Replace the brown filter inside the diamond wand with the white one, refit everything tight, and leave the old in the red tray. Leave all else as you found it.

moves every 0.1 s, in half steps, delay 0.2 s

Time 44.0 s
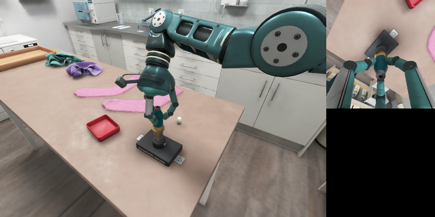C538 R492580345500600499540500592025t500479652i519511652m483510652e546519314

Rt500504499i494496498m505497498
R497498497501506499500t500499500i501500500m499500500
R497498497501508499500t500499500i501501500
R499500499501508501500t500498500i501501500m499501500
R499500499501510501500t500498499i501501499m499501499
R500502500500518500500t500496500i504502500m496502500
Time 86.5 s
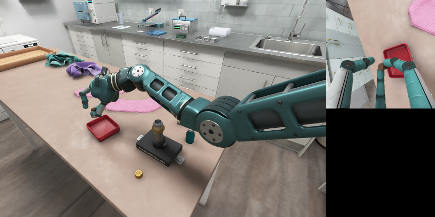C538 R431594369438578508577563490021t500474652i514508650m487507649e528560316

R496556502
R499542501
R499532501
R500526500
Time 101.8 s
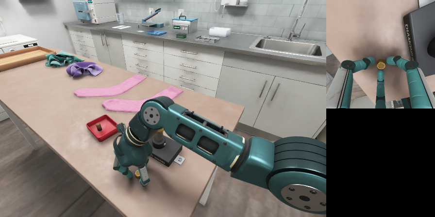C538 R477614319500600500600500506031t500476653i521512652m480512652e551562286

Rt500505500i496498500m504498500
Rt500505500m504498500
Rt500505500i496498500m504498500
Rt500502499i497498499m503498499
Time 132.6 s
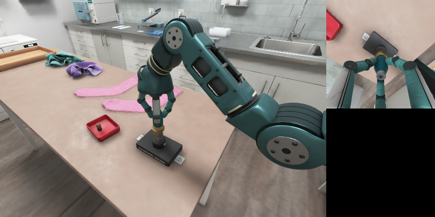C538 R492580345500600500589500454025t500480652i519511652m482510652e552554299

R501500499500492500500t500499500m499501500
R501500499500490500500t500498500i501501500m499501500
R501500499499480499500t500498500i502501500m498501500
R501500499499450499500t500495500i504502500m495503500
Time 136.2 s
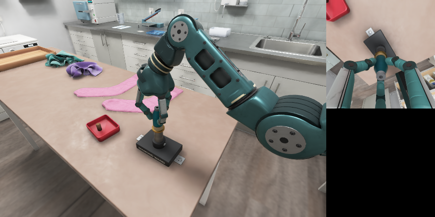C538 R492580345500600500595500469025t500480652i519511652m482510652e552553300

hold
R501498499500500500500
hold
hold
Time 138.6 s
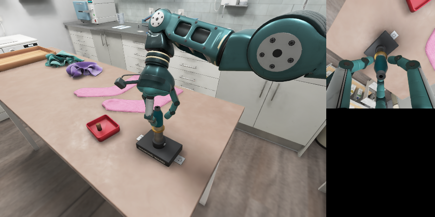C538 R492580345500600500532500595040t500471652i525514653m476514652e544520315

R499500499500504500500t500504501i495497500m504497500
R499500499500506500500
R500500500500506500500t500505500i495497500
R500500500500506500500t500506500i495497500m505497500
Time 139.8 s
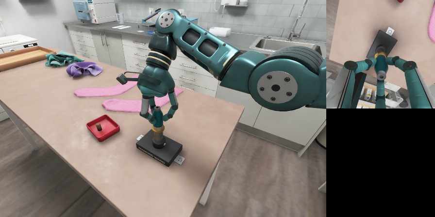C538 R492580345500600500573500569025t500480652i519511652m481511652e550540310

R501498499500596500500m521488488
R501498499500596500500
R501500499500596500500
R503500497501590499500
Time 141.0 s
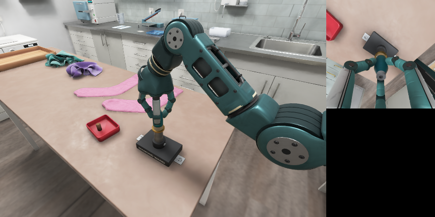C538 R492580345500600500588500453026t500480652i519511653m482511652e552554299

R501500499500488500500t500498499i501501499m498501499
R501500499499478499500t500498499i502501499
R501500499500448497500t500495499i504502499m495503500
R500500500500418500500t500495500
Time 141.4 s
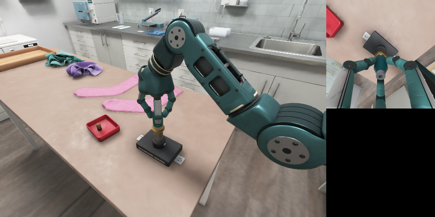C538 R492580345499600500592500460031t500476652i521512653m480512652e552553300

R499500501500400500500t500496500
R500498503500392500500
R501498501499390501500t500500501
R500500500499394501500t500501500
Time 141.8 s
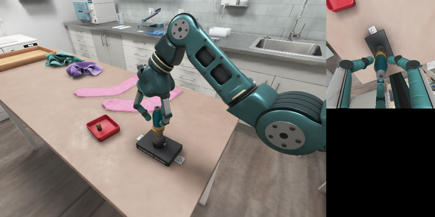C538 R492580345501600501595499532040t500471652i525514652m475514652e552546307

R497500500499414501500
R497498500500434500500
R500498500500444500500
R500500500500450500500
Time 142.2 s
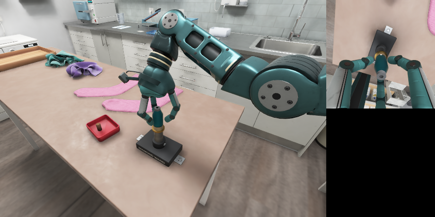C538 R492580345500600500559500581040t500472652i525514652m475514652e547531313

R500500500500468500500
R500500500500488500500
hold
hold
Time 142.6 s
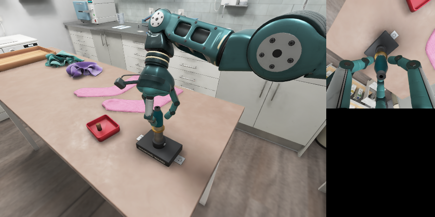C538 R492580345500600500532500595040t500472652i525514652m475514652e544519315

R501500499500504500500t500501500i499499500m502499500
R501500499500506500500t500504500i496498500m504498500
R500500500500506500500
R500500500500506500500t500504500i496498500m504498500
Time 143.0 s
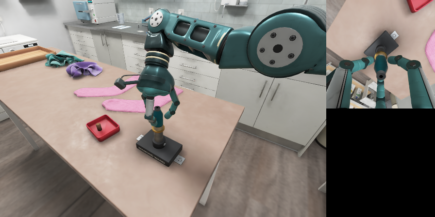C538 R492580345500600500534500594038t500473652i524514652m476514652e545522314

R500502500500508500500t500504500i496498500m504498500
R500500500500512500500t500504500i501500500m504498500
R500500500500526500500t500504500m504498500
R500500500500546500500t500502499i496498498m504498498
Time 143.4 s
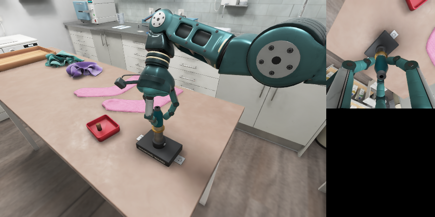C538 R492580345500600500539500592030t500478652i521512652m480512653e546525314

R500500500500570500500t500508496i487493495m512493494
R500502500500588500500t500509496i486492495
R500500500500594500500t500510495i486492494m514492493
R500500500500596500500t500512495i485491493m516491492
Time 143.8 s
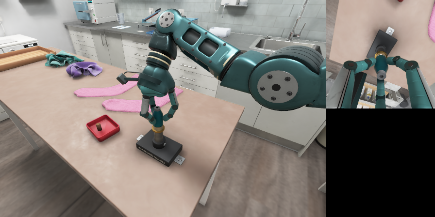C538 R492580345500600500573500568027t500479652i520511652m482511652e550540310

R501500499500596500500t500513494i483490491m517490490
R501500499500596500500t500515493i481489490m519489489
R501500499500596500500t500516492i480488489m520488488
R501500499500588500500
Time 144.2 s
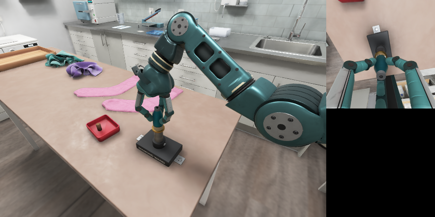C538 R492580345500600500600500494025t500479652i519511652m482510652e553551303

R501498499500556500500
hold
hold
hold
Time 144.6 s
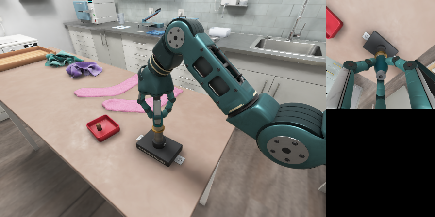C538 R492580345500600500588500453025t500480651i519511652m482510652e552554299

R501498499500498500500t500508497i490494495m510494495
R501500499500496500500t500501500i499500500m501500500
R501500499500494500500t500499500i501500500m499500500
R501500499500492500500t500498500i501501500m499501500
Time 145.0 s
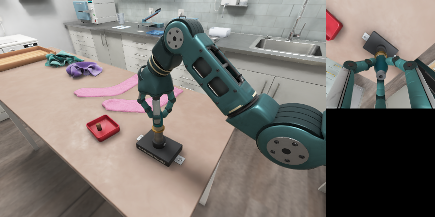C538 R492580345500600500589500454027t500479652i520511652m482511652e552554299

R501500499500488500500i501501500m498501500
R501500499500480500500t500498500i502501500m498501500
R500500500499450499500t500497500i503502500m497502500
R500500500499418499500t500497499i502501500
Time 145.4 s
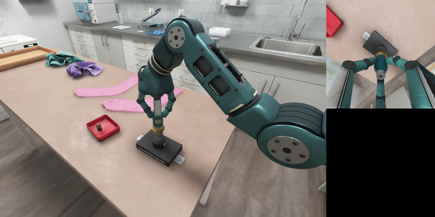C538 R492580345500600500593500463031t500476652i521512652m480512652e552554300

R500500500500400500500
R501498501499392501500t500499500m498501500
R500498503499390501500t500499501i501501500m498501500
R499498501499394501500t500499501
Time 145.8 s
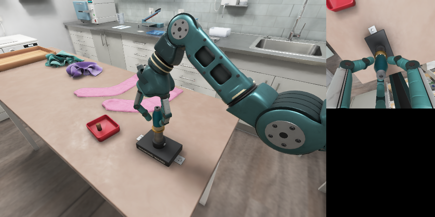C538 R492580344501600500595499532037t500473651i523513652m477513652e552546307

R497500500499414501500
R497500500499434501500t500499500
R500500500501444501500
R500500500501450501500
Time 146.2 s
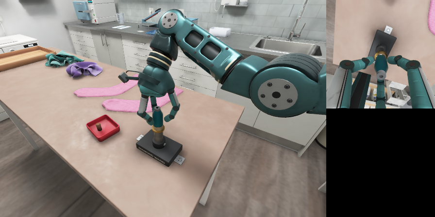C538 R492580345500600499559500581039t500472652i524514652m476514652e547531313

R501500499500468500500
R501498499500488500500
hold
hold
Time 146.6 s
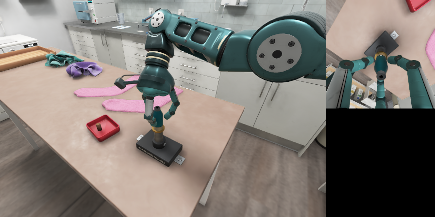C538 R492580345500600500533500595040t500472652i524514652m476514652e545521314

R500500500500504500500t500502500i499499500m502499500
R500500500500506500500t500505500i496498500m504498500
R500502500499506499500
R500502500499506499500t500505500i496498500m504498500
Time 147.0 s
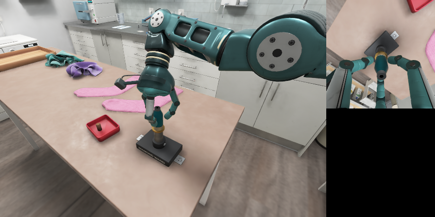C538 R492579345500600500534500594037t500473652i523514652m477513652e545522314

R500500500500506500500t500505500i496498500m504498500
R500500500500510500500t500505500i496498500m504498500
R500500500500528500500t500505500i501500500m499500500
R500500500500548500500t500505497i492495496m508495496
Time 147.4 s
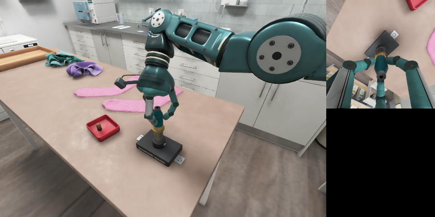C538 R492580345500600500539500592029t500478653i521512653m480512653e545524314

R501500501501570499500t500511494i484491491m517491491
R501500501501588499500t500516491i477487487m523487487
R501500501501594501500
R503498500501596501500m521488488
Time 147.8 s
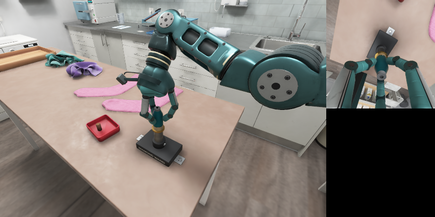C538 R492580345501600500573499569026t500480652i520511652m481511652e550540310

R503498500500596500500
R501500499500596500500
R501498499501596499500
R503498497501590499500
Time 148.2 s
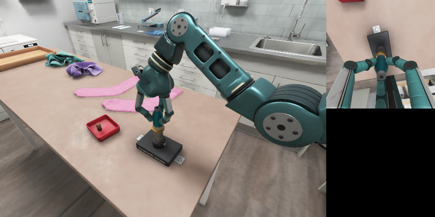C538 R492580345500600500600500494025t500480652i519511652m482511652e553551303

R503498497500554500500
R503498497500520500500
hold
hold
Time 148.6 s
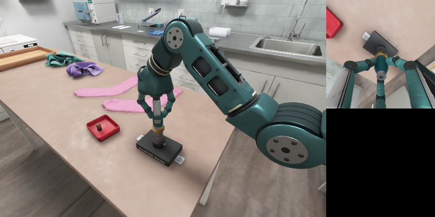C538 R492580345499600500588500453025t500480652i519511652m482510652e552554299

R503498497501496499500t500512495i484491492m516491492
R503498497501494499500t500504499i494497498m506497498
R503498497499492499500t500499500i501500500m499500500
R503498497499492499500t500499500m499501500
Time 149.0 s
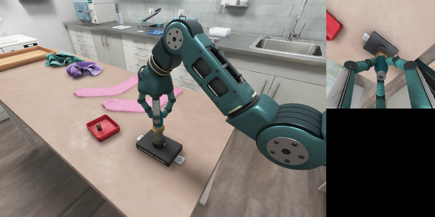C538 R492580345500600501589501454026t500480652i520511652m482511652e552554299

R501500499499488499500t500499499i501501499m498501499
R501500499500478500500t500499499i502501499
R501500499500450500500t500497499i504502500m497502500
R501500499499418499500t500497499i503502500
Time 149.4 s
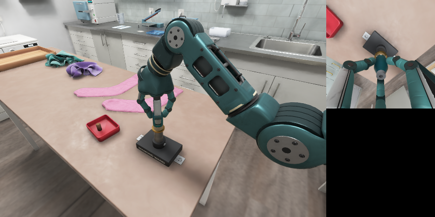C538 R492580345500600500593500463031t500477652i521512652m480512652e552553300

R500500500499398499500t500497499i501501500
R500498503499392501500t500498500m498501500
R500500503499390501500t500498501i500500501
R499500501499394501500m498501501
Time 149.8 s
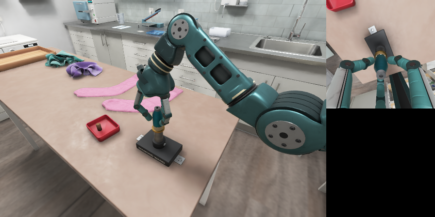C538 R492580345501600500595499532037t500473651i524514652m477513652e552546307

R499498499499414501500t500499501
R499498499500438500500
R500500500500448500500
R500500500500450500500
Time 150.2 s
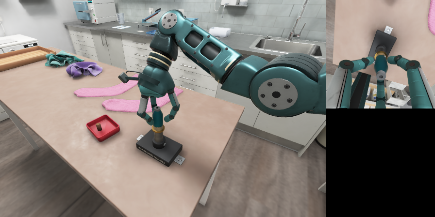C538 R492580345501600500556500583039t500472652i524514653m475514653e547531313

R500500500500464500500
hold
R500500500
R500500500500500500500
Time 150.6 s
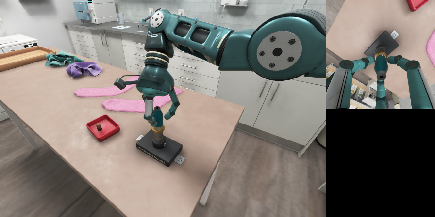C538 R492580345501600500533500595040t500472652i524514653m475514653e544518315

hold
hold
R500500500500502500500t500501500i499499500m502499500
R500500500500504500500t500505500i495497500m505497500
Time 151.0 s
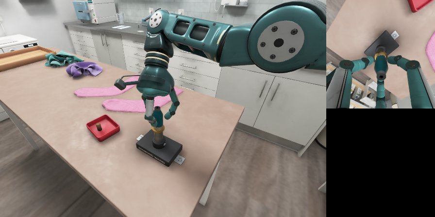C538 R492580345501600500533500595040t500472652i524514653m475514653e544518315

R500500500500506500500
R501500499500508500500t500505500i495497500m505497500
R501500499500508500500t500505500i495497499m505497499
R500500500500510500500t500504500i499500499m501499499
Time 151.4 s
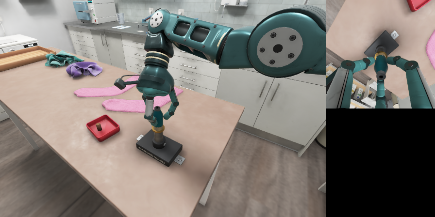C538 R492580345500600500536500593031t500476652i521512653m479512653e545522314

R500500500500526500500t500501500i497498499m502499499
R500500500500548500500t500506497i489494495m510494495
R500500500500570500500t500511495i483490492m517490492
R500500500501586501500t500512494i483490491m517490491
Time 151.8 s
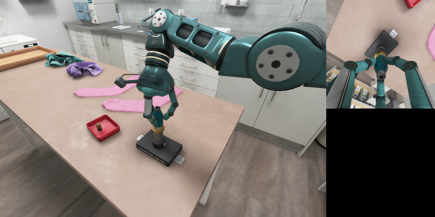C538 R492580345500600500550500587029t500478653i520512653m480512653e547531313

R501500499501594501500i483490491m518490491
R501500499500596500500t500513494i481489490m519489490
R501500499500596500500t500515493i479488488m521488488
R501500499500596500500t500516492i478487487m522488487
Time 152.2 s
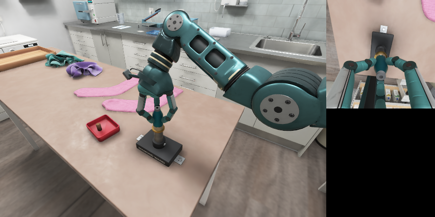C538 R492580345500600500592500539026t500479652i519511652m482511652e552547307

R501500499500596500500
R500500497500590500500m522488488
R500498497501556499500
R500498497501520499500
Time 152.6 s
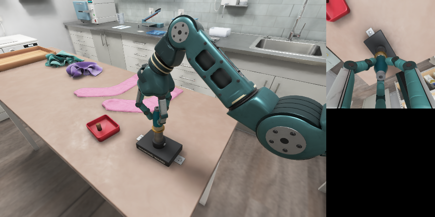C538 R492580345499600500595500469025t500480652i519511652m482510652e552554300

hold
hold
R501498499500498500500t500508497i488493495m511493495
R501498499500496500500t500501500i499500500m501500500
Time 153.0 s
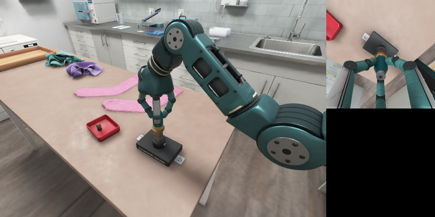C538 R492580345500600500588500453025t500480652i519511652m482510652e552554299

R500500497500494500500t500499500i501500500m499500500
R500500497499492499500t500499500i501501500m499501500
R501500499499490499500t500498499i501501499m498501499
R501500499500480500500t500498499i502501499
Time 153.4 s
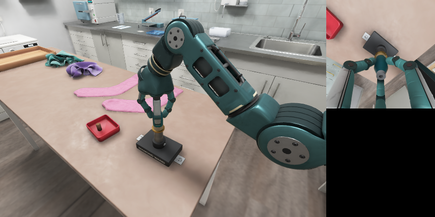C538 R492580345500600500591500458030t500477652i521512653m480511653e552554299

R501500499500450500500t500495500i504502500m496502500
R500500500500418500500t500494500i503502500m496502500
R501500501500398500500t500496500
R500498503500392500500t500499500m498501500
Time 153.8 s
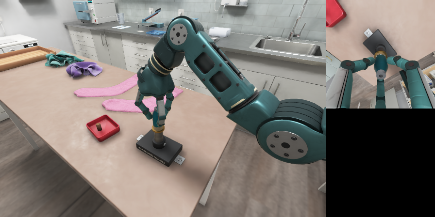C538 R492580344501600500600499492037t500473652i524514653m477513652e553551303

R500498503499390501500
R499500501499394501500
R499500499499414501500
R499498499499436501500
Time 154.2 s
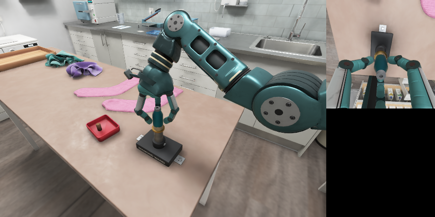C538 R492580345501600500574499567040t500472652i524514652m476514652e550539310

R500500500500446500500
R500500503500448500500
R500500500500466500500
R501498499500486500500
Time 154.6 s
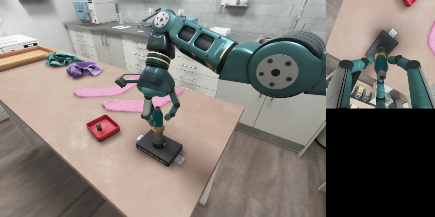C538 R492580345500600500535500594040t500472652i524514652m476514652e545522314

R501502499
hold
hold
R500500500500504500500i499499500m501500500
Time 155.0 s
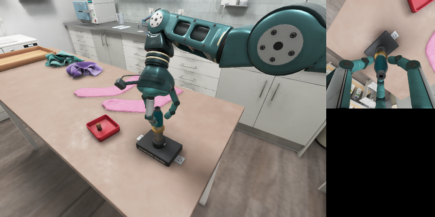C538 R492580345500600500532500595040t500472652i524514652m476514652e544519315

R500500500500506500500t500504500i496498500m503498500
R500500500500506500500
R500500500500506500500i496497500m503498500
R500500500500508500500t500504500i496497500m503498500
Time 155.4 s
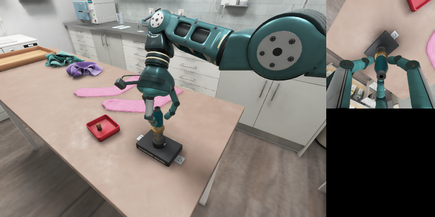C538 R492580345500600500535500594034t500475652i522513653m478513652e545521314

R500500500500512500500t500504501i498499500m503498501
R500500500500526500500i500500499m503498501
R501502499500546500500i501500499m499500500
R501502499500570500500t500510495i485491493m514492493
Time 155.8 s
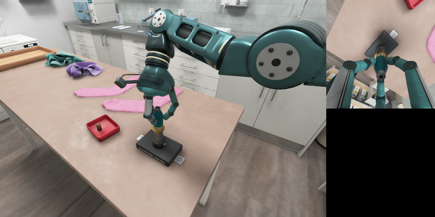C538 R492580345500600500546500589029t500478653i520512653m480512653e546527314

R500500500500588500500t500518490i474485486m524486485
R500500500500594500500t500523487i469482480m529483480
R501498499500596500500t500525485i467481477m531482477
R501498499500596500500t500527484i465480474m534481475
